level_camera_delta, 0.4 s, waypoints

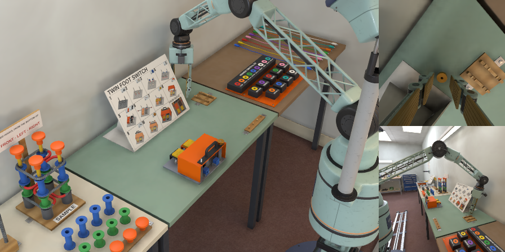R -27 1396 2194, 0 98 -21, 100 0 -1, 43. Base. Camera 1443, 1 59 81, 100 -1 0

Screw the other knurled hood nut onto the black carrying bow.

R499516500500495500500 B500500500
